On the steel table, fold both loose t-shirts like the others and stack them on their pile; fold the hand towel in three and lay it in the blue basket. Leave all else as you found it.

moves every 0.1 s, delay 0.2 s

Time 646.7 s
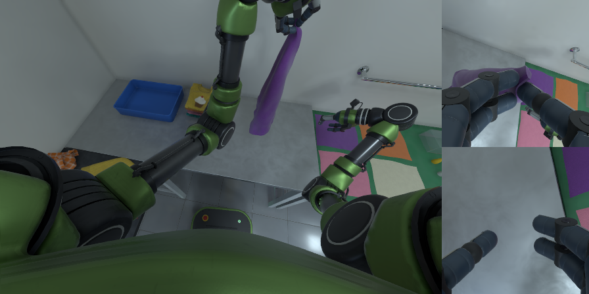C561 R620648355494592539592521466032t500475646i512524646m488524647e585643275 L545552369544570556588455487000t500510646i512495647m488495646e491604321 E505562

hold
hold
hold
hold
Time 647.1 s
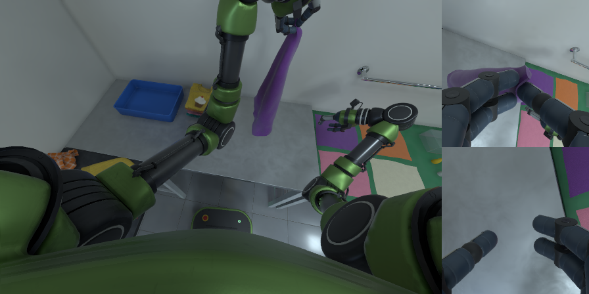C561 R620648355494592539592521466032t500475646i512524646m488524647e585643275 L545552369544570556588455487000t500510646i512495647m488495646e491604321 E505562

hold
hold
hold
hold
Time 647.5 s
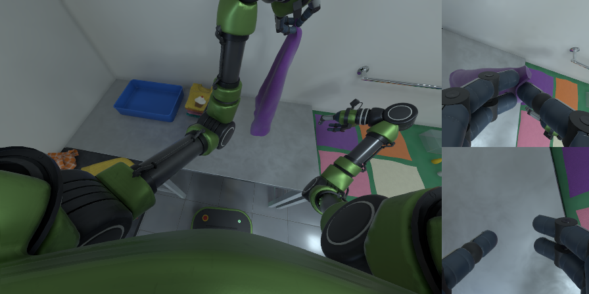C561 R620648355494592539592521466032t500475646i512524646m488524647e585643275 L545552369544570556588455487000t500510646i512495647m488495646e491604321 E505562

hold
hold
hold
hold
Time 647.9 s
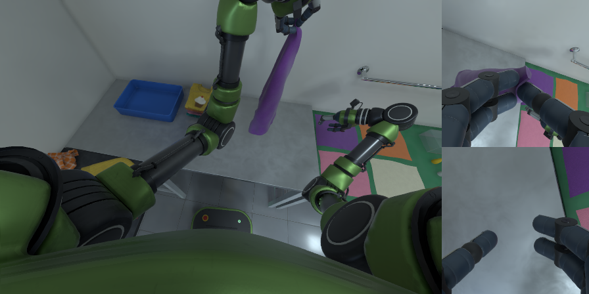C561 R620648355494592539592521466032t500475646i512524646m488524647e585643275 L545552369544570556588455487000t500510646i512495647m488495646e491604321 E505562

hold
hold
hold
hold
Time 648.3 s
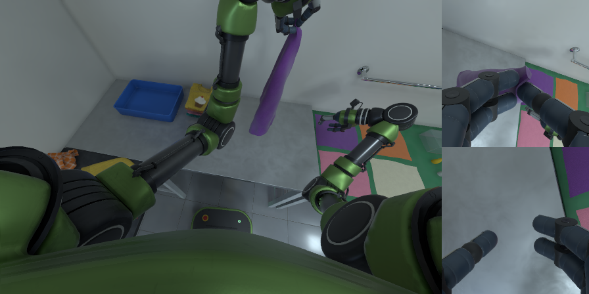C561 R620648355494592539592521466032t500475646i512524646m488524647e585643275 L545552369544570556588455487000t500510646i512495647m488495646e491604321 E505562

hold
hold
hold
hold
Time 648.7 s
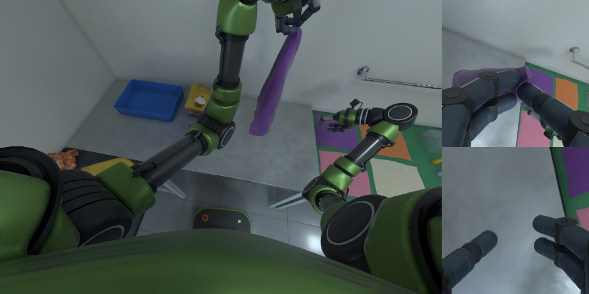C561 R620648355494592539592521466032t500475646i512524646m488524647e585643275 L545552369544570556588455487000t500510646i512495647m488495646e491604321 E505562

hold
hold
hold
hold
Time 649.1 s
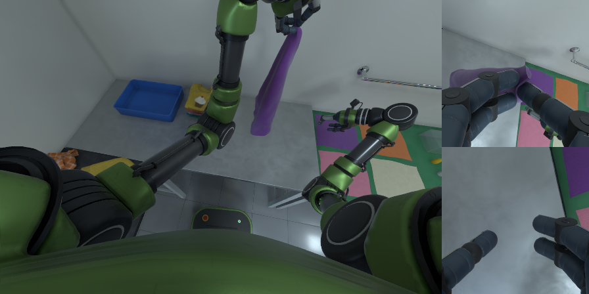C561 R620648355494592539592521466032t500475646i512524646m488524647e585643275 L545552369544570556588455487000t500510646i512495647m488495646e491604321 E505562

hold
hold
hold
hold
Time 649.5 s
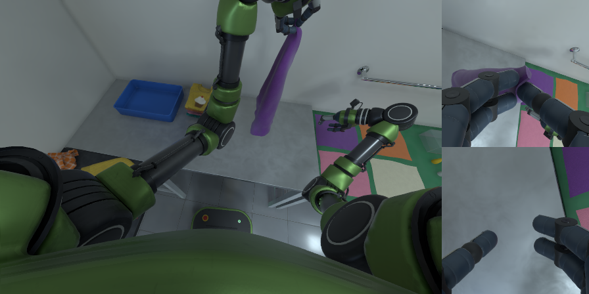C561 R620648355494592539592521466032t500475646i512524646m488524647e585643275 L545552369544570556588455487000t500510646i512495647m488495646e491604321 E505562

hold
hold
hold
hold
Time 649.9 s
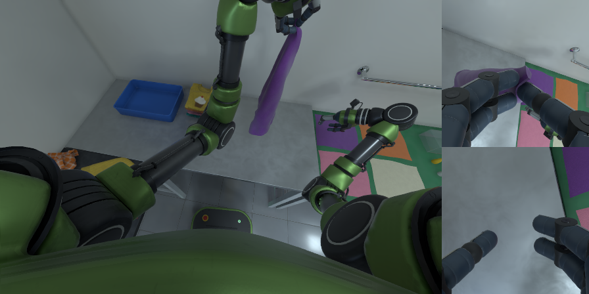C561 R620648355494592539592521466032t500475646i512524646m488524647e585643275 L545552369544570556588455487000t500510646i512495647m488495646e491604321 E505562

hold
L498501498
L498503498
L498507498
L498512497500499501500
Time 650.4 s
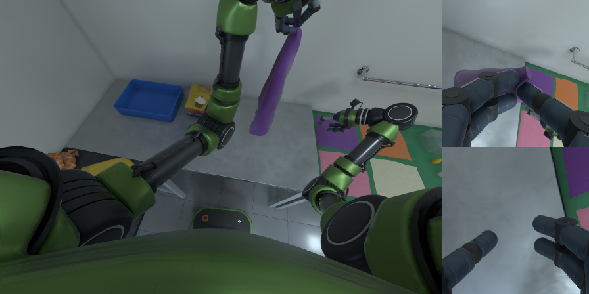C561 R620648355494592539592521466032t500475646i512524646m488524647e585643275 L545552369544570556588455487000t500510646i512495647m488495646e491604321 E505562

L499518497
L499522496
L498525496500499501500
L496528496
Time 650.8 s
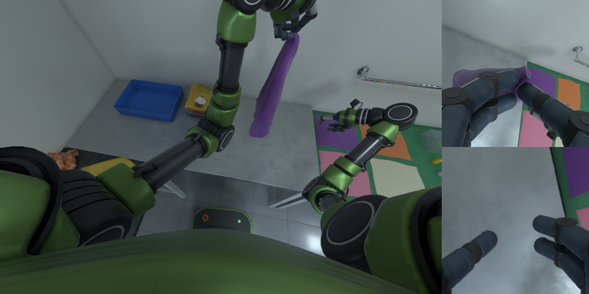C561 R620648355494592539592521466032t500475646i512524646m488524647e585643275 L545556368543571556589456487000t500510646i512495647m488495646e490607319 E505562

L490532497500499501500
L481534498500498502500
L468535499500498502500
L458536500501498502500
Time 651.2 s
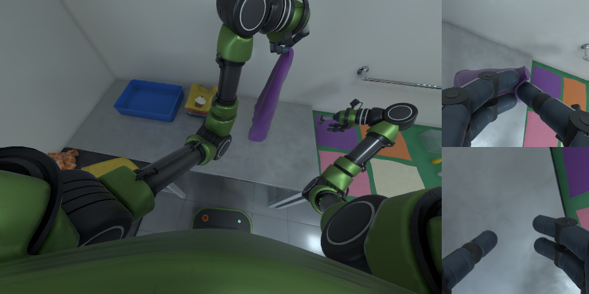C561 R620648355494592539592521466032t500475646i512524646m488524647e585643275 L544568367542571557590457488000t500510646i512495647m488495646e486618314 E505562

L454537501501498502500
L454538501500498503500
R498499499499501500500 L455538501499497503500
R497499499 L457539500
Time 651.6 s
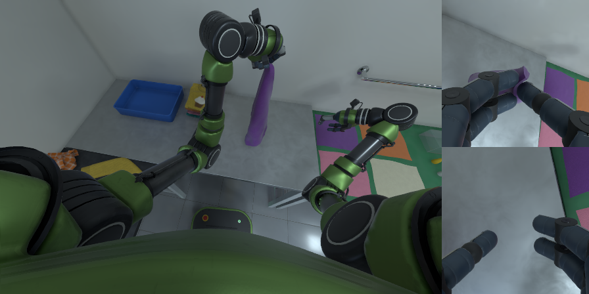C561 R620648355494592539592521466032t500475646i512524646m488524647e585643275 L532579368539571558591459490000t500510646i512495647m488495646e477626311 E505562

R493500500498502501500 L458539501499497502500
R488501501498502501500 L458539501499497502500
R481503502498502501500 L458539501499497502500
R475504502498502501500 L457539501500498502500
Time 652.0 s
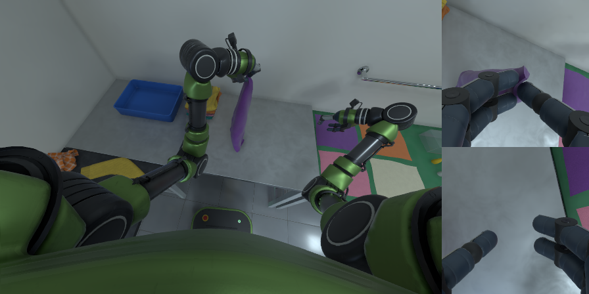C561 R619648355494592538591521464032t500475646i512524646m488524647e585643275 L516594369535573559592462493000t500510646i512494647m488495646e463639303 E505562

R468506503497502501500 L457539501500498502500
R463506504497502501500 L457539501500497502500
R458507504497502501500 L457540501499497502500
R455508505498503502500 L457540501499497502500
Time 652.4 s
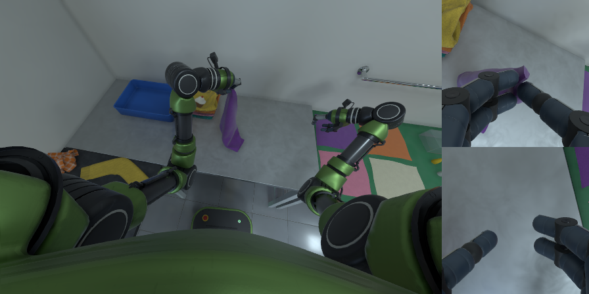C561 R610650356493593535590521462032t500475646i512524646m488524647e579646274 L502608370531574560593464496000t500510646i512494647m488495646e452647293 E505562

R452509505498503502500 L458539502499497502500
R452509505498502501500 L459537502
R454509505498502501500 L463533501500498502500
R457508505 L467530501500498502500
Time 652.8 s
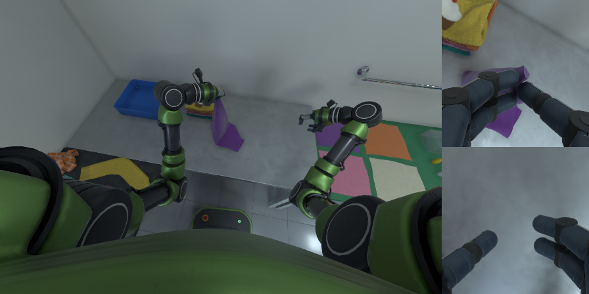C561 R597652358493594533588521458032t500475646i512524646m488524647e573648273 L489620371528575560594465499000t500510646i512494647m488495646e446651285 E505562

R462507504499501501500 L472526501500498502500
R467506503499501501500 L476522501
R473505502499501501500 L480518500500498501500
R478504502499501501500 L484514500
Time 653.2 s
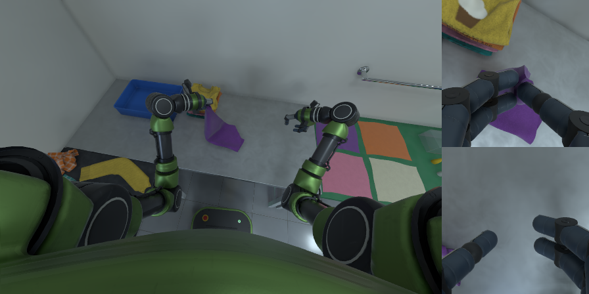C561 R581656361493595531587521456032t500475646i512524646m488524647e565651270 L477632373525576560595467501000t500510646i512494647m488495646e441654275 E505562

R484503501 L489510500499499501500
R490501500 L492506500
R494500500
hold
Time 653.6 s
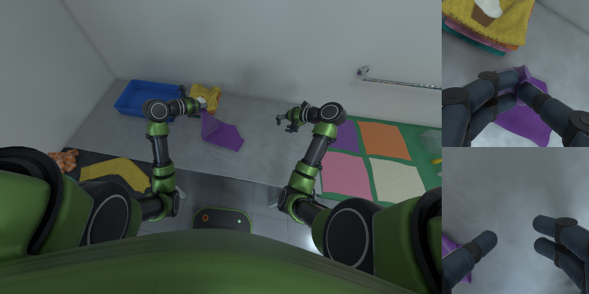C561 R574657362492595530587521455032t500475646i512524646m488524647e563652270 L471637373524576560595468503000t500510646i512494647m488495646e441655273 E505562

hold
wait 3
L501499499
hold
hold
